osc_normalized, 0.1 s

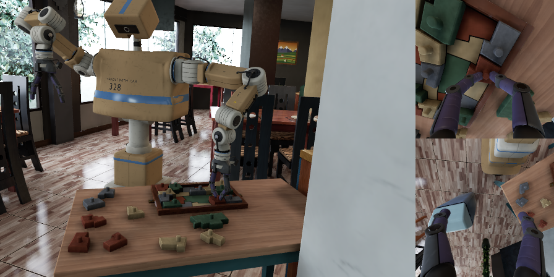R 359 -197 1089, 0 0 -100, 0 100 0, 126, tips 0 -74 146, 0 74 147. L 244 489 765, 1 -3 -100, 48 87 -2, 9, tips 0 16 146, 0 -10 147. Base. Camera 1349 796 1261, -92 -30 -23, -32 95 5

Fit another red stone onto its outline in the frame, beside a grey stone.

[0.000, 0.000, 0.000, 0.000, 0.000, 0.000, -1.00, 0.000, 0.000, 0.000, 0.000, 0.000, 0.000, -0.001, -0.001, 0.036, 0.000, 0.000, 0.000, 0.76, 0.000, 0.018, 0.002, 0.000, -0.014, 0.002, 0.000, 0.000, 0.000]
